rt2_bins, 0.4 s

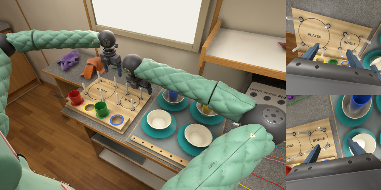R 698 5 180, 33 0 -94, 0 -100 0, 88. L 745 227 186, 0 0 -100, -1 -100 0, 88. Base. Camera 137 -334 765, 62 37 -69, 49 -87 -3

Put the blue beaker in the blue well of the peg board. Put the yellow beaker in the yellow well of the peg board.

0 156 55 131 128 112 128 51 143 71 130 129 129 130 51 128 128 128
